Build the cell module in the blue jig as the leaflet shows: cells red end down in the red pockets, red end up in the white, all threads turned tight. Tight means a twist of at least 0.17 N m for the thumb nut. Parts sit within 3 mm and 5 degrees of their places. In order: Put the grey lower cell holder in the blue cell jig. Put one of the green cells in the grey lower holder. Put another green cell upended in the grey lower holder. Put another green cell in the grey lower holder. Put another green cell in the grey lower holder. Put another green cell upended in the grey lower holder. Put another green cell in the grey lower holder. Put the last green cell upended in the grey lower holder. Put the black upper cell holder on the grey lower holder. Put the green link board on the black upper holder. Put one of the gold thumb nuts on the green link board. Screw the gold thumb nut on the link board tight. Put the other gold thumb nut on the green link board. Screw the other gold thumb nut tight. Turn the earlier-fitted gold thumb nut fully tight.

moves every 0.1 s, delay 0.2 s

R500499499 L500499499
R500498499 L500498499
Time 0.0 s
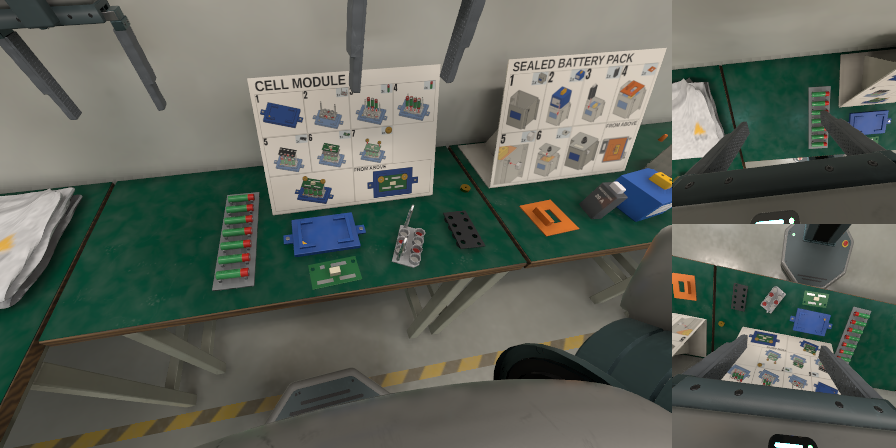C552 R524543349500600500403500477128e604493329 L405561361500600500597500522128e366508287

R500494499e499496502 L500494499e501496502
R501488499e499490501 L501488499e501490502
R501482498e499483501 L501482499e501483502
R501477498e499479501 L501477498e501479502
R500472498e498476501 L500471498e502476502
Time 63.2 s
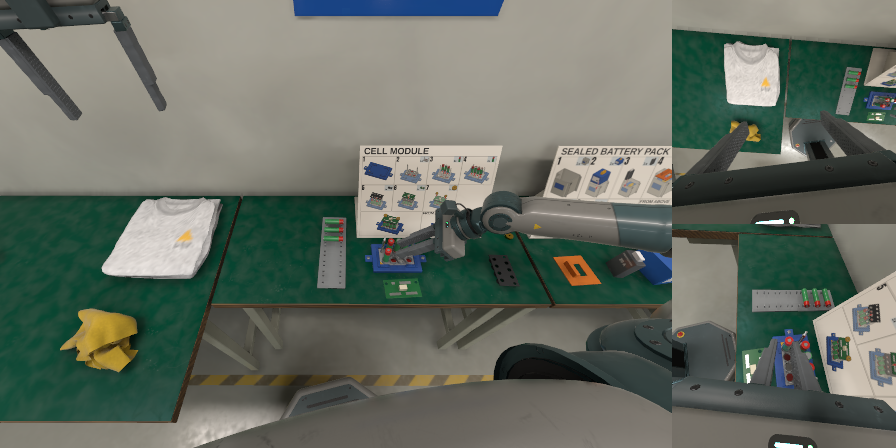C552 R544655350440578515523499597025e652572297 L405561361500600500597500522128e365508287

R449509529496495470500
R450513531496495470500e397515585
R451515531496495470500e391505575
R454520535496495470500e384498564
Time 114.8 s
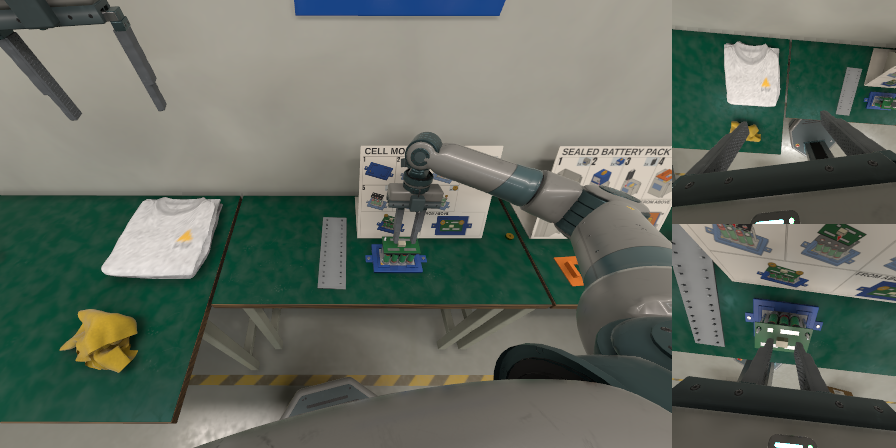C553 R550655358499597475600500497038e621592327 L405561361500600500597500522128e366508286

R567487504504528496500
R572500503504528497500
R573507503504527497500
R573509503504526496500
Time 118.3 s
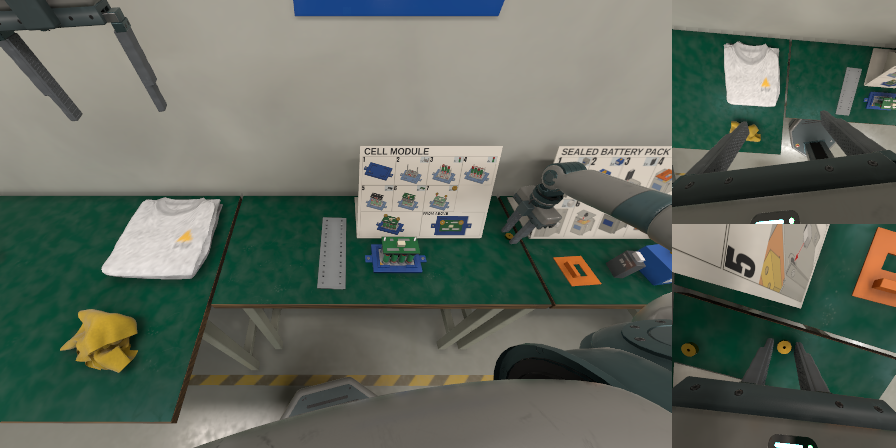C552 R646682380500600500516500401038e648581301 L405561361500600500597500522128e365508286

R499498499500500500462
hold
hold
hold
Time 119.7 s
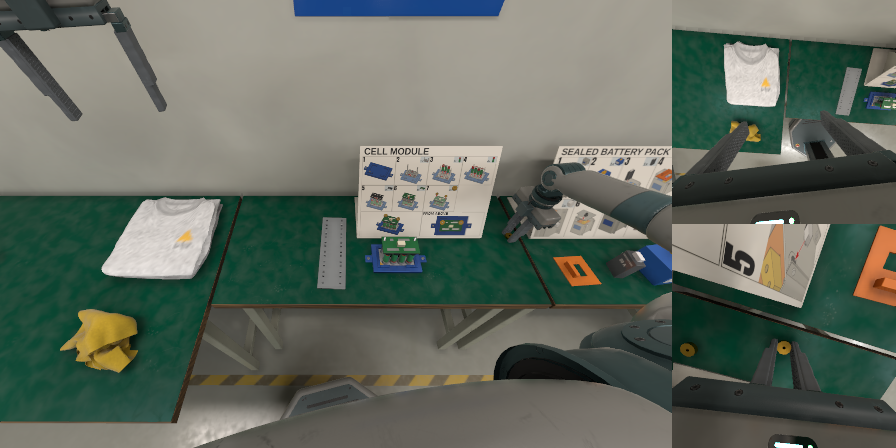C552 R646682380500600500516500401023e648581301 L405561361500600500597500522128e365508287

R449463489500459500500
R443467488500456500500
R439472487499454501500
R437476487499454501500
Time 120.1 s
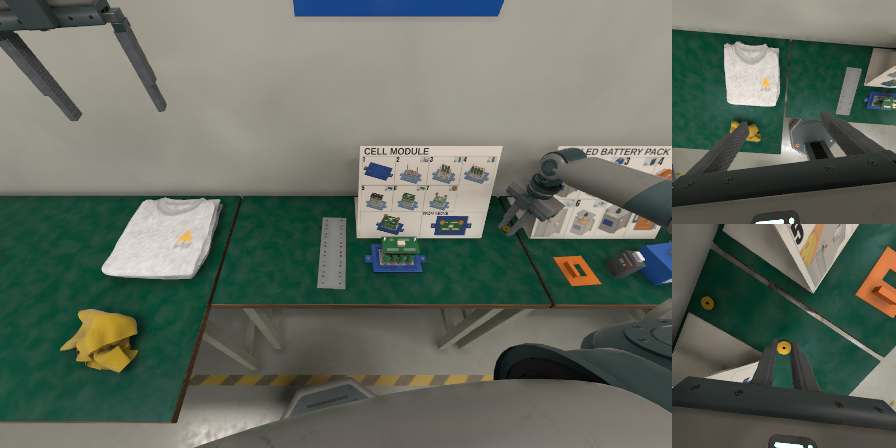C552 R636670378500600500541500409023e651574298 L405561361500600500597500522128e365508287

R436478487499454501500
R435479487500454501500
R435480486500454500500
R435481486499454500500e486508522
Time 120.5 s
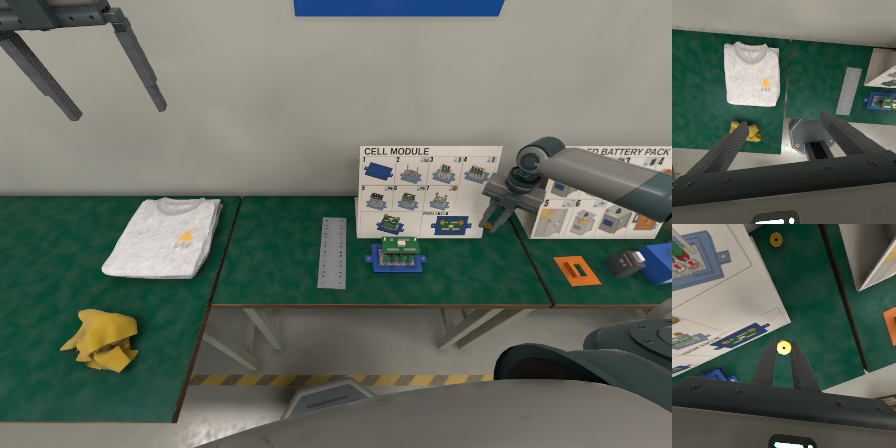C552 R612660373500600500587500451023e651573299 L405561361500600500597500522128e365508287

R435484486499454500500e481511527
R435486487499454501500
R434489486499454501500
R435493487500455500500
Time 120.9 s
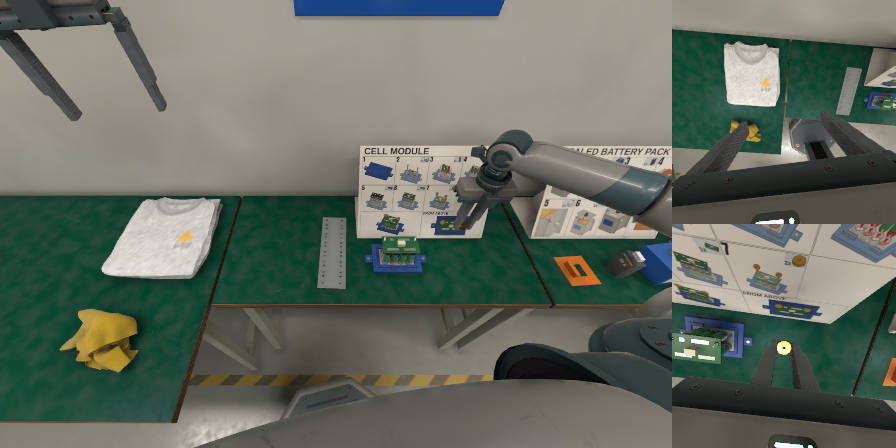C552 R592654369501600501600499500023e647575306 L405561361500600500597500522128e365508287

R441498488500460500500
R451504489500466500500
R469511493500479500500
R485515496500490501500
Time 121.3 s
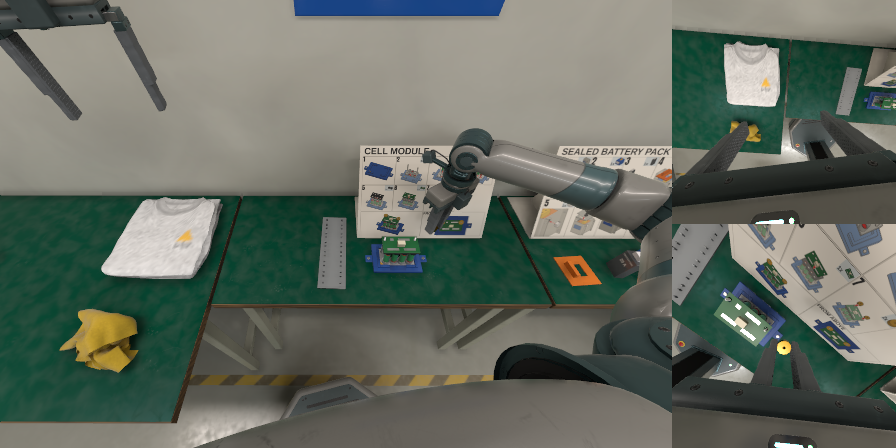C552 R567651364500600500581499559023e637582316 L405561361500600500597500522128e365508287

R496512498
hold
hold
R500499499
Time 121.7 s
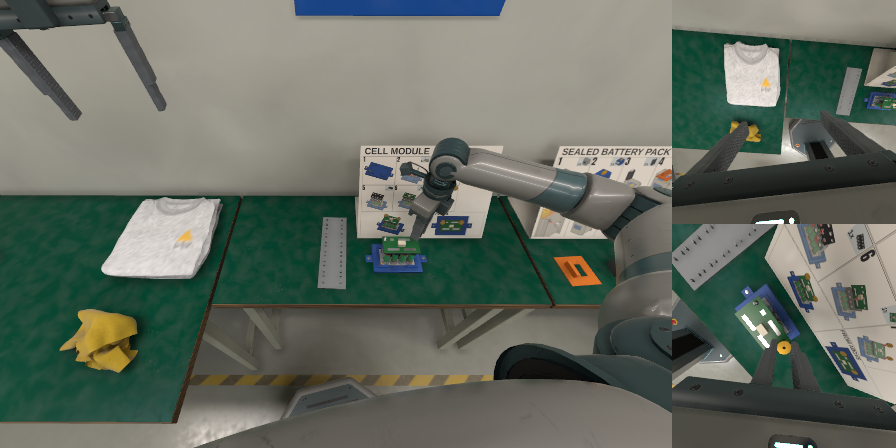C552 R559655362500600500568500573023e633586319 L405561361500600500597500522128e366508286

hold
hold
hold
R500499499
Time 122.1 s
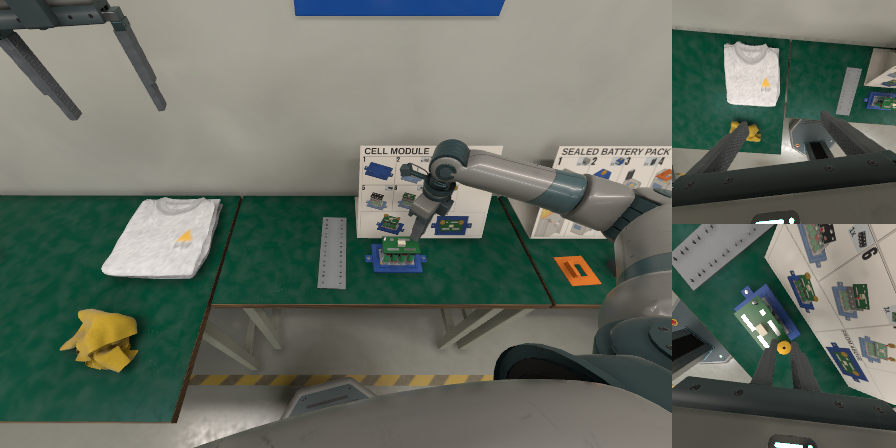C552 R559656362500600500568500573023e633586319 L405561361500600500597500522128e365508286

hold
R500500499
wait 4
R500499499500500499500
R500500499499500498500
R500502499
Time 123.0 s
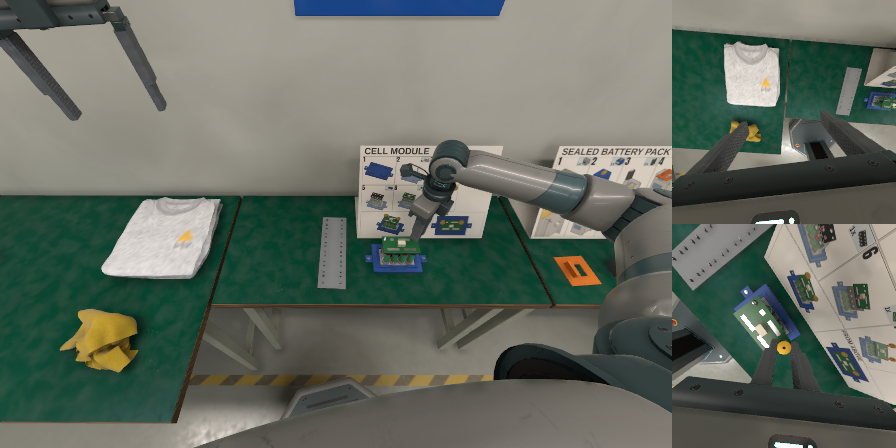C552 R559656362500600500568500573023e633586319 L405561361500600500597500522128e365508286

R500504499
R500505499
R500505498
R500505498
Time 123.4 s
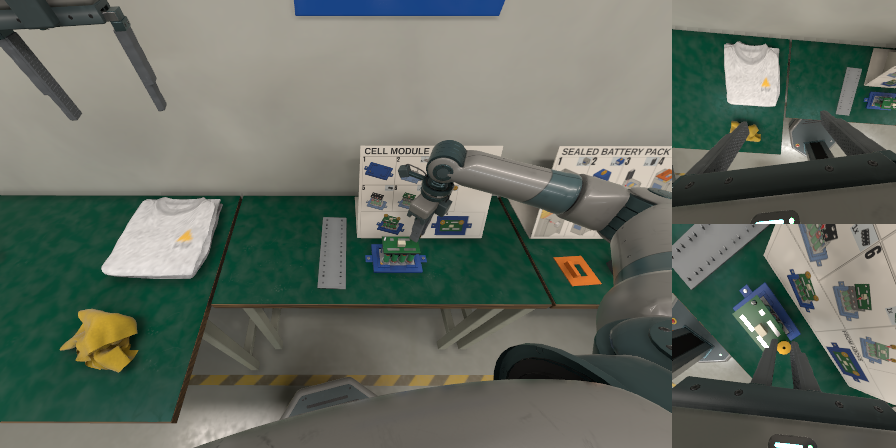C552 R559657362501600499568500573023e632586320 L405561361500600500597500522128e365508286

R500505499
R500505499
R500504499
R500503499
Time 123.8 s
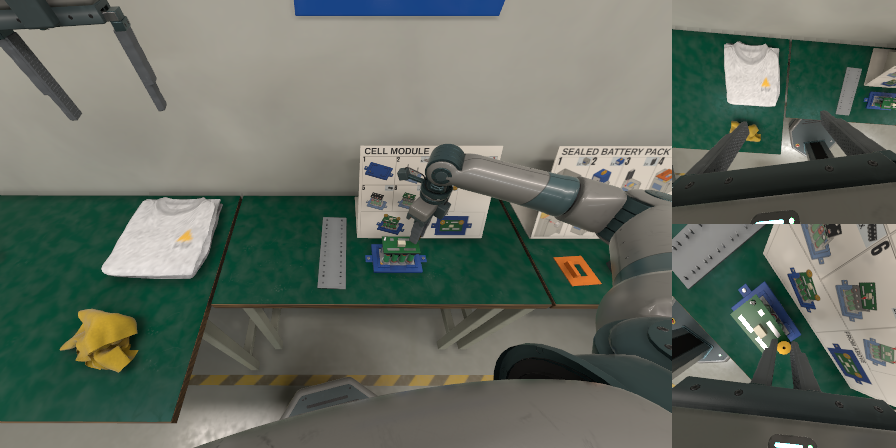C552 R559659362501600499568500573023e632587320 L405561361500600500597500522128e365508287

R500499499
hold
hold
hold
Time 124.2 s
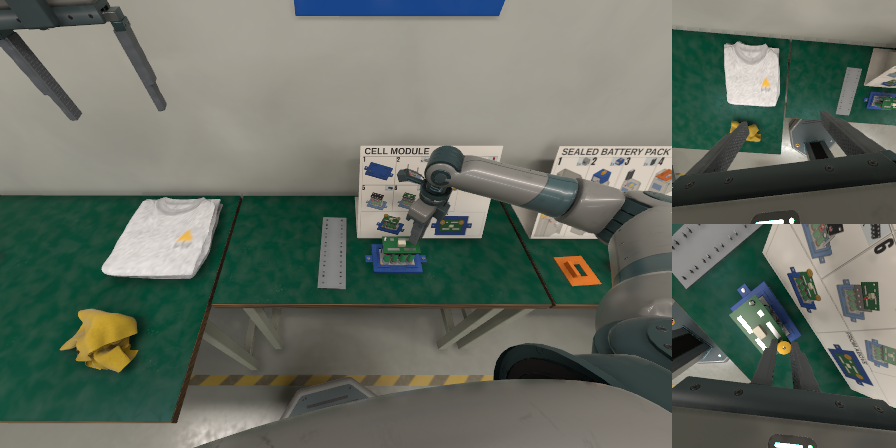C552 R559660362501600499569500573023e632588320 L405561361500600500597500522128e365508287

hold
hold
R500499499500522500500
R500499499501545500500
R500499499501561499500
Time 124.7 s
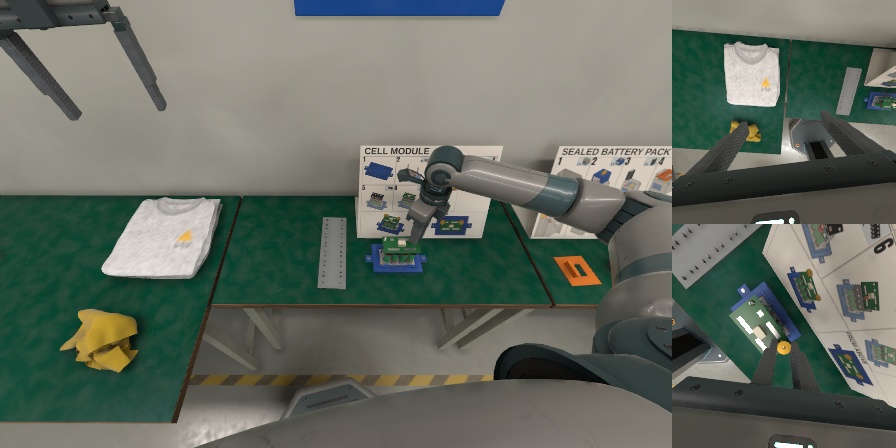C552 R559660362501600499569500573023e632588320 L405561361500600500597500522128e365508287

R500499499501565499500
R500499499501565499500
R500499499502565498500
R500499499502565498500
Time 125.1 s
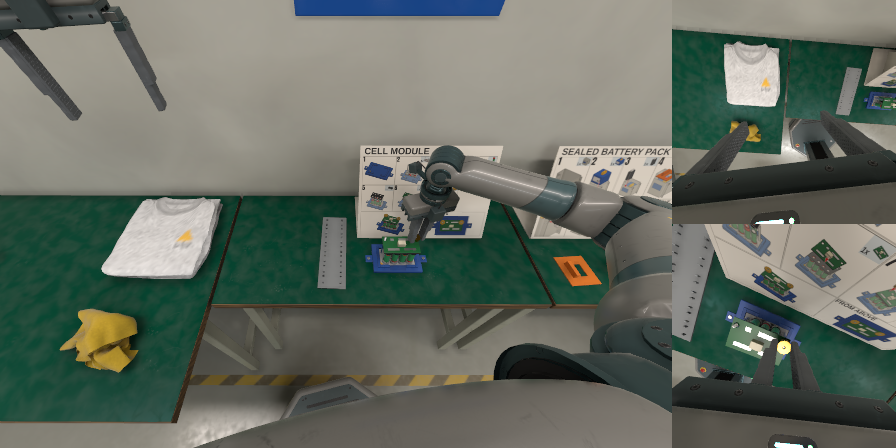C552 R559660362501600499596500528022e631590318 L405561361500600500597500522128e365508287

R500499499502566498500
R500499499501566499500
R500499499501566499500
R500499499501566499500
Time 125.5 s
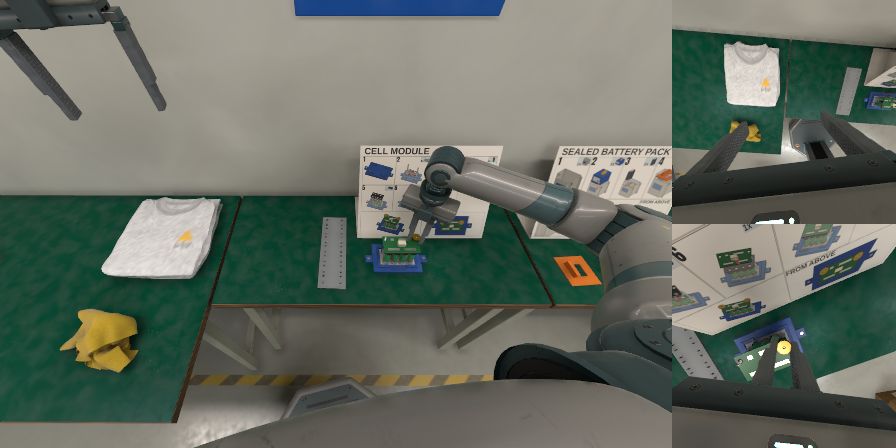C552 R559660362501600499581499441022e630594317 L405561361500600500597500522128e365508286

R500499499501566499500
R501499499501565499500
R501499499501565499500
R501499499501565499500
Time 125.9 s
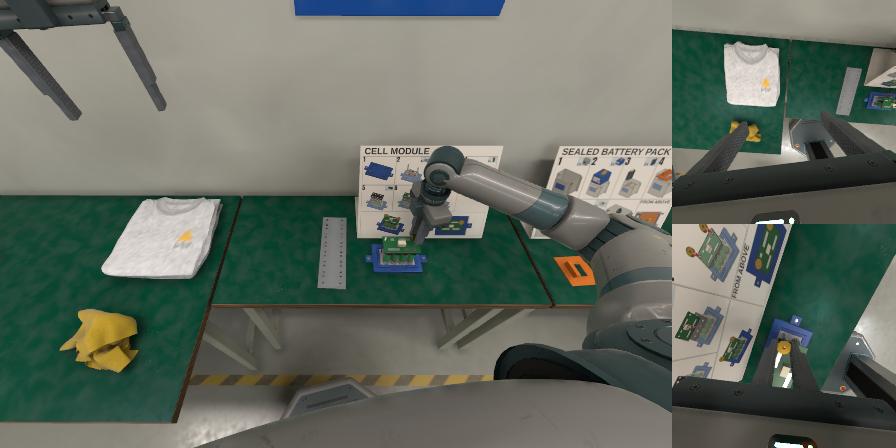C552 R559660362501600499522499402022e629599315 L405561361500600500597500522128e365508286

R500499499501566499500
R500500499501566499500
R500500498501566499500
R500500498502566499500
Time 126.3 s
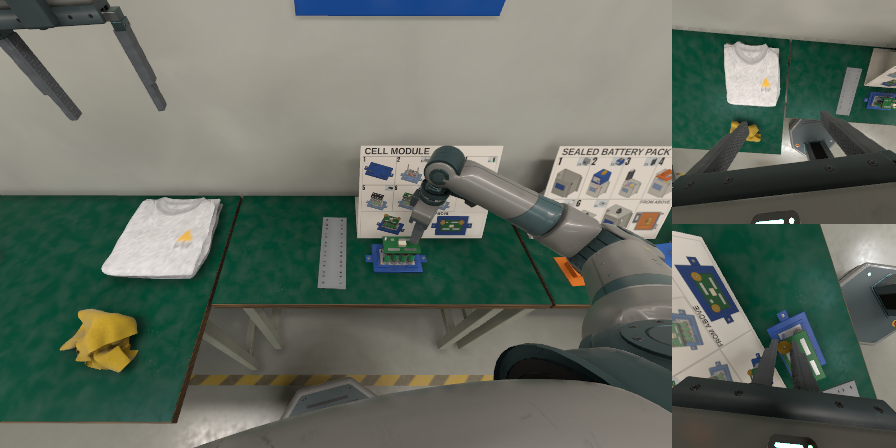C552 R559660362501600499436500423022e627604313 L405561361500600500597500522128e366508286

R500500498502565498500
R500500499501565498500
R500500499501565499500
R499500499501566499500
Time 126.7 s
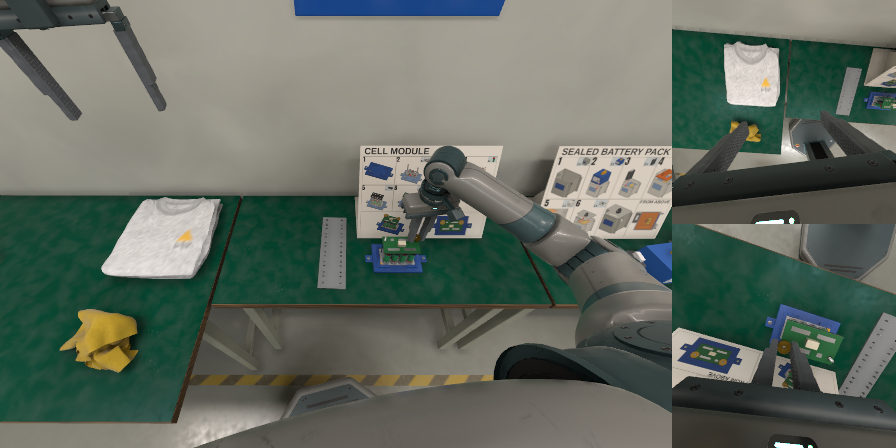C552 R559660362501600499400501494022e623611311 L405561361500600500597500522128e365508286

R499500498502566499500
R499500498502566499500e482520494
R499499498501565499500e490511497
R499500499501565499500e495504500
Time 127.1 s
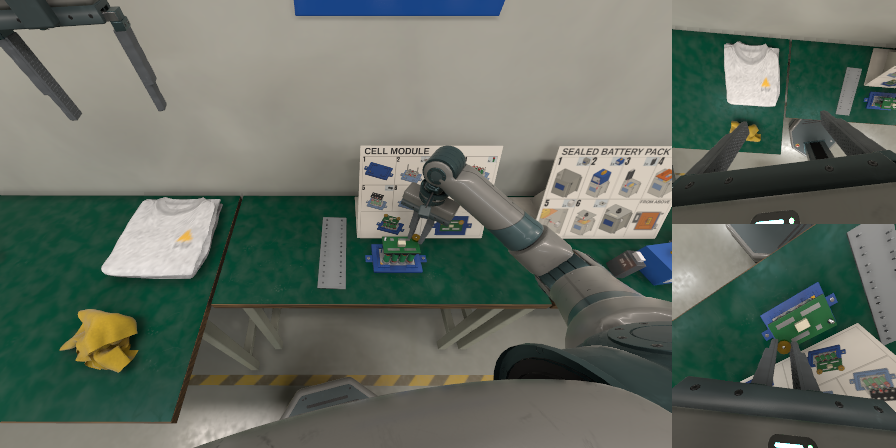C552 R559660362502600499427502569022e617620308 L405561361500600500597500522128e365508286

R499500499501562499500e498501501
R499500499501543500500
R499499499501522500500
hold
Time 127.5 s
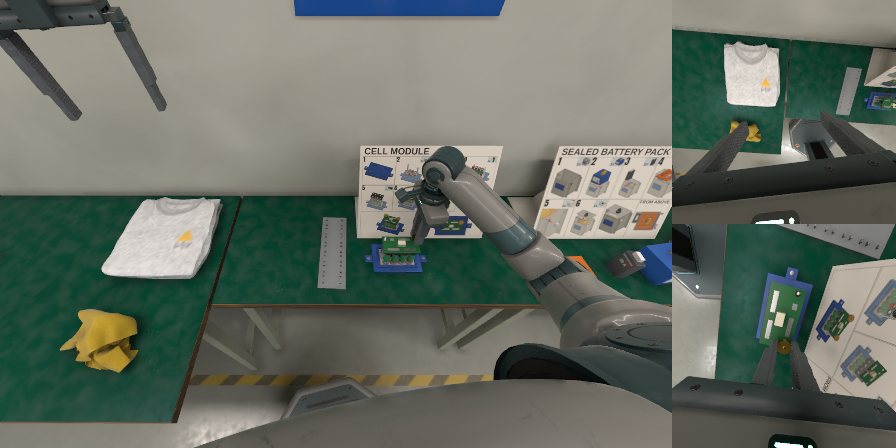C552 R559660362502600499499501600022e614622307 L405561361500600500597500522128e365508287

hold
hold
R499500499501500501512
hold
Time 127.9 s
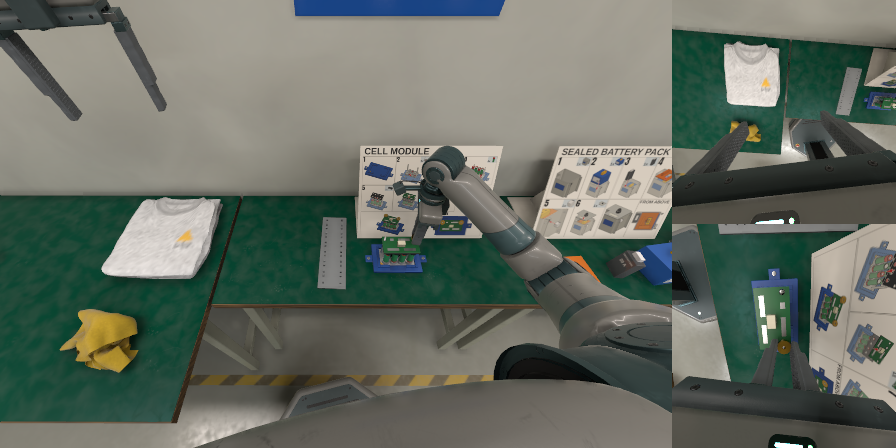C552 R559660362502600498519501598022e614623307 L405561361500600500597500522128e365508287

hold
hold
R501498500500496500500e505493505
R500498500500477500500e523469514
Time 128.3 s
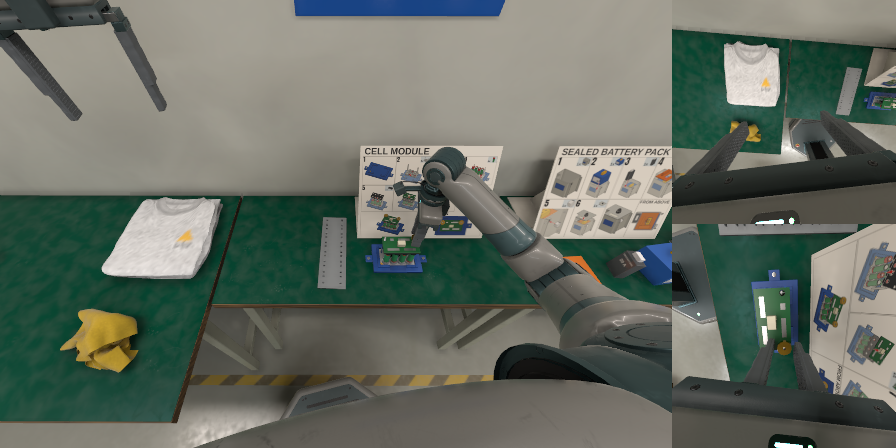C552 R559661362501600499519501598034e614623306 L405561361500600500597500522128e365508287

R500498500500456500500e535448522
R501499498499441501500
R502500497498434501500e521464513
R500499498498432501500
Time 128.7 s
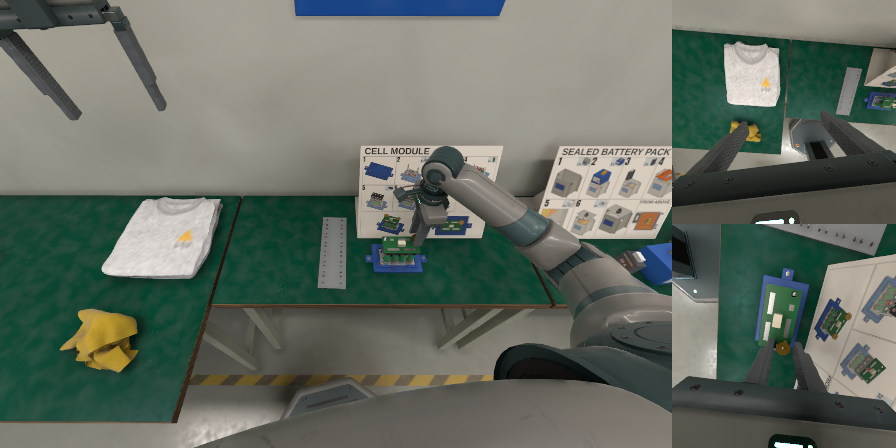C552 R559660363502600500485501599034e621614310 L405561361500600500597500522128e366508287

R500499499499432501500
R500499499499432501500
R500499499499432501500
R500498499499432501500
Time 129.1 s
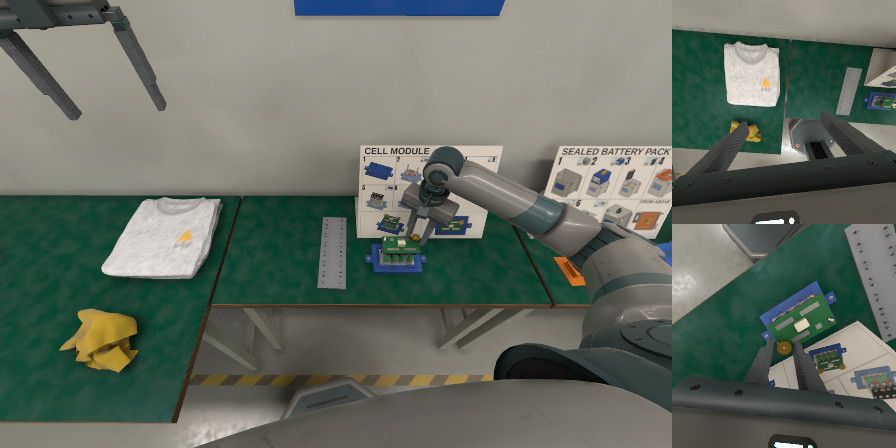C552 R559660362502600500417502555034e627603314 L405561361500600500597500522128e365508287

R500499499499431501500
R500499499499431501500
R500499499499432501500
R500499499499432501500
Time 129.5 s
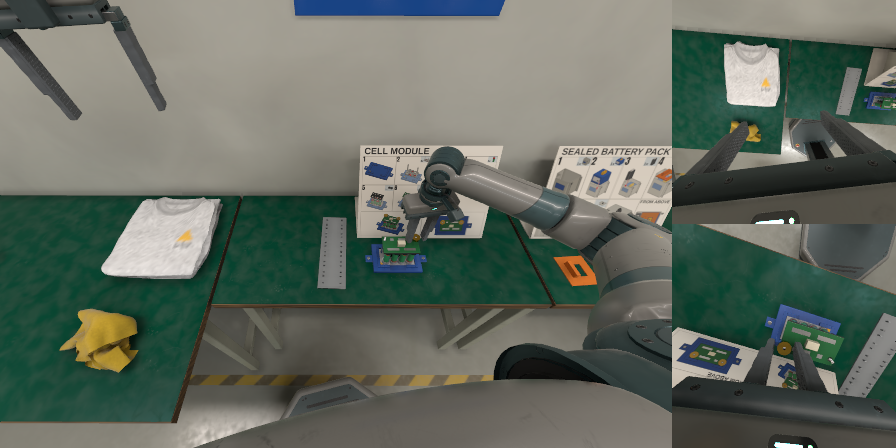C552 R559660362501600500401501484034e629598316 L405561361500600500597500522128e365508287

R499499499500432500500
R500499499500432500500
R500498499500432500500
R500499499500432501500
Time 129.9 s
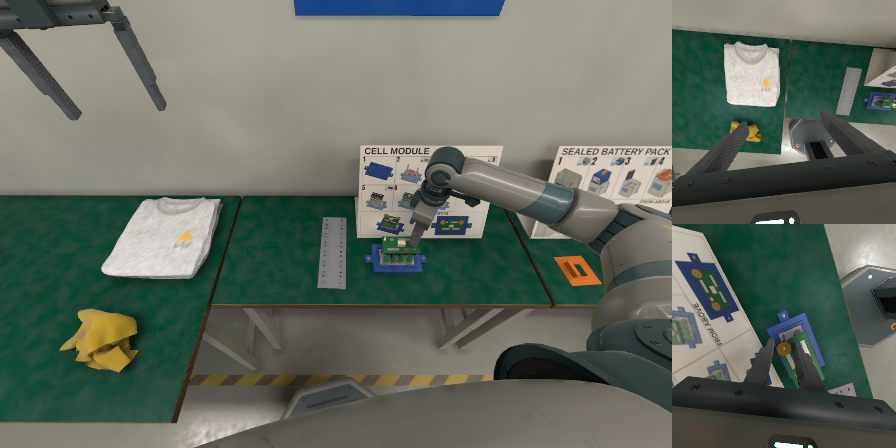C552 R559660362501600499447500415034e631593317 L405561361500600500597500522128e365508287

R499499499500431501500
R500499499500431501500
R500498499500431500500
R500499499500432500500
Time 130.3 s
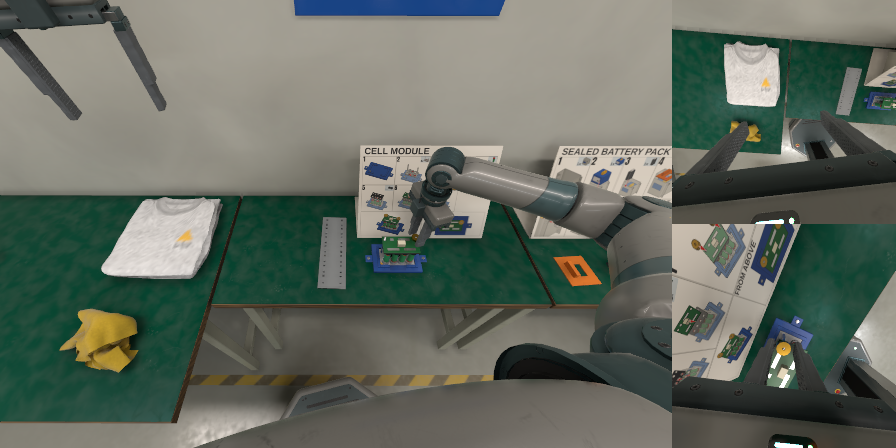C552 R559660362500600500529500404034e632590318 L405561361500600500597500522128e365508287

R500499499500432500500e500488506
R500499499500432500500
R500498499500432500500
R499499499500432500500
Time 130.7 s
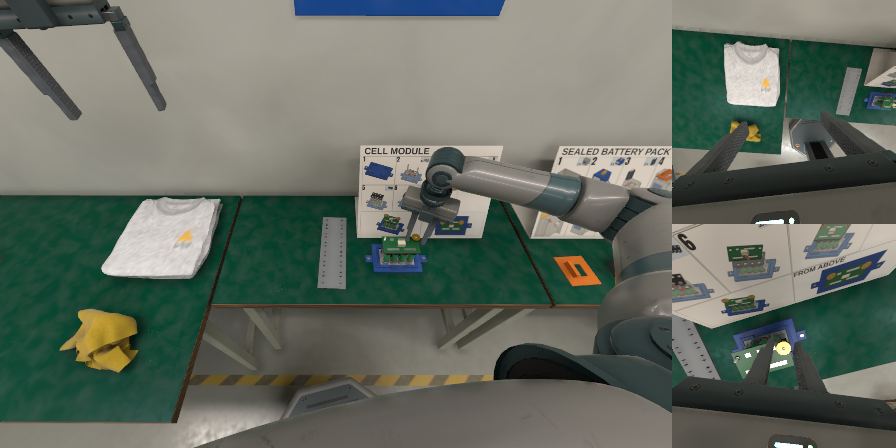C552 R559660362500600500595500468034e632586320 L405561361500600500597500522128e365508286

R499499499500434501500
R500499499500453500500
R500499499500476500500
hold
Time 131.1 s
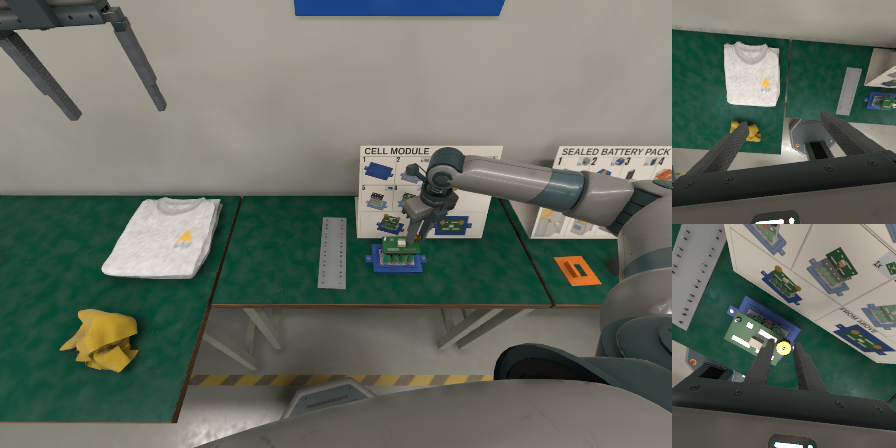C552 R559660362500600500592500540034e633582321 L405561361500600500597500522128e365508286

hold
hold
R500499499500500500466
hold
hold
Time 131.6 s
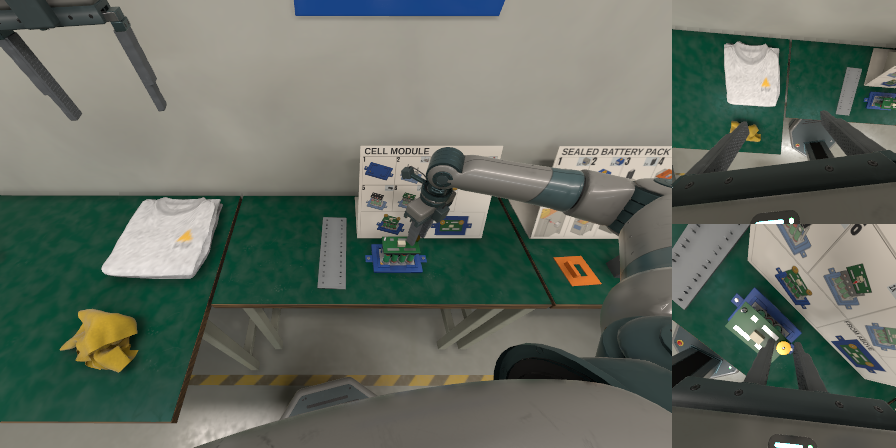C552 R559660362500600500581500559034e633582321 L405561361500600500597500522128e365508286

hold
R500499499500502500500
R500499499500519500500
R500499499500541500500
R500499499500556500500
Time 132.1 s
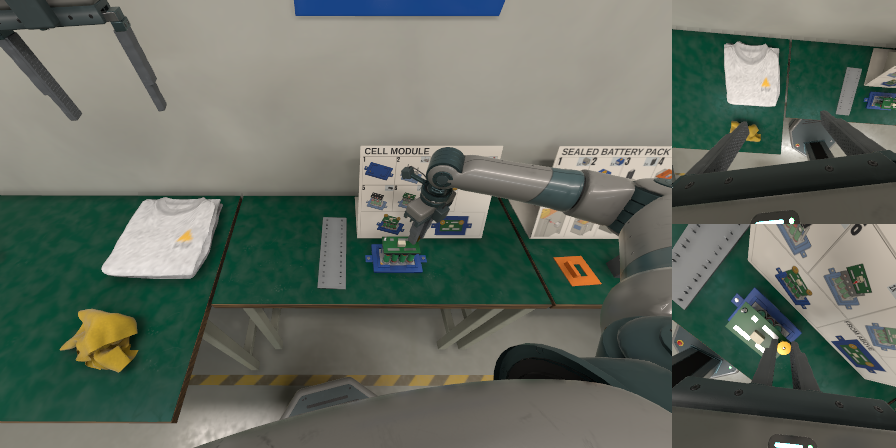C552 R559660362500600500581500558022e633582321 L405561361500600500597500522128e365508287

R500499499500562500500
R500499499500563500500
R500499499500563500500
R500499499500563500500
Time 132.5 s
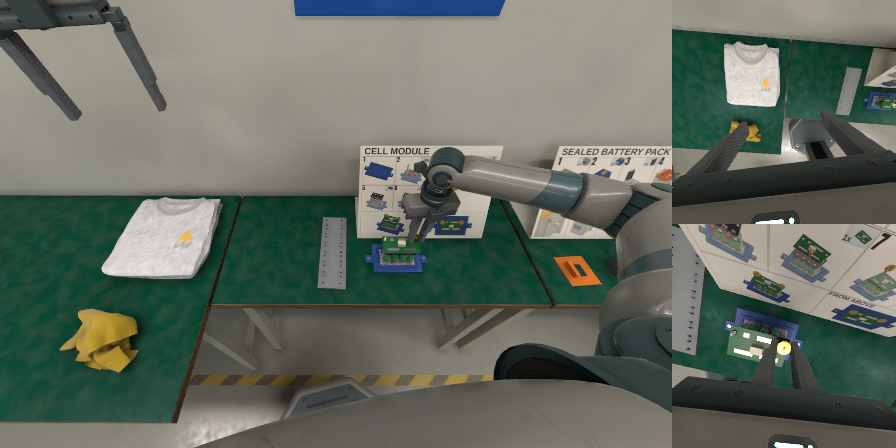C552 R559660362500600500599500513022e633584320 L405561361500600500597500522128e365508286

R500499499500563500500
R500499499501563500500
R500499499501563500500e498506499
R500499499501563500500
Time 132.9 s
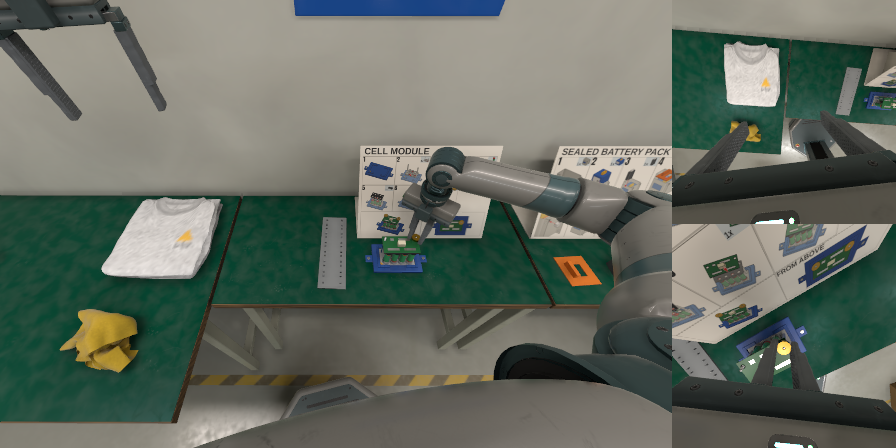C552 R559661362500600500573500432022e632587319 L405561361500600500597500522128e365508286

R500499499500563500500
R499499499500563500500
R499499499500563500500
R499499498501563500500
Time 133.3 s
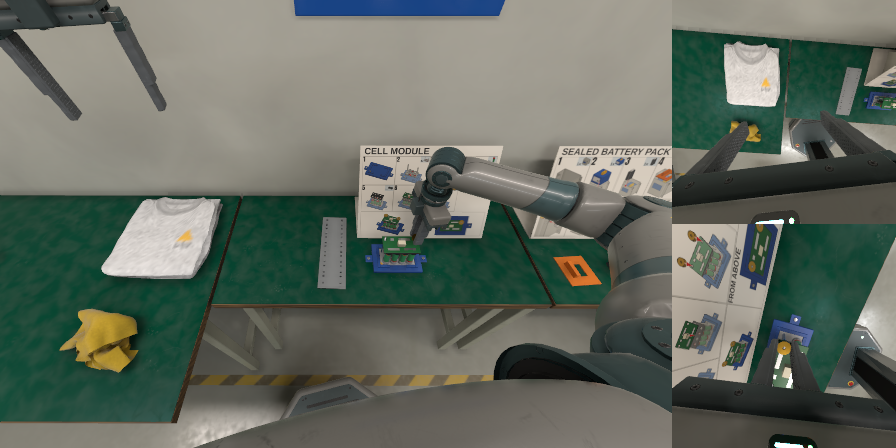C552 R559660362500600500504500400022e632590318 L405561361500600500597500522128e365508286

R499499498501563500500
R500499499500563500500
R500499499500564500500
R500499499500564500500
